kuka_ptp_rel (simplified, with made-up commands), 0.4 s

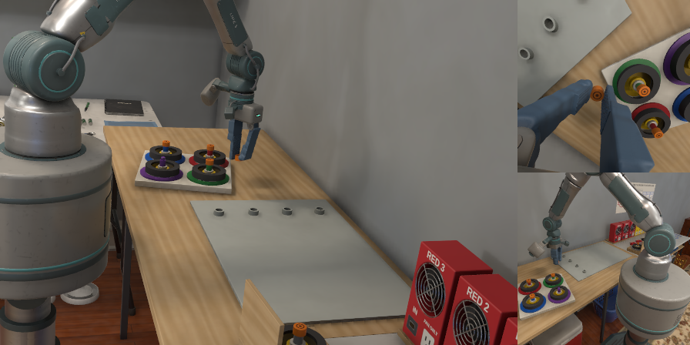R joints -27 42 103 1 34 -9, 524 274 109, 1 0 -100, -57 82 0, 20. Torso joints 269. Base. Camera 40 -1373 676, 30 89 -33, 95 -28 11

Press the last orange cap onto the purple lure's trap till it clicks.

PTP_REL {A1 -8.94, A2 -4.18, A3 9.51, A4 0.34, A5 -5.77, A6 13.57}
GRIP(0.0)
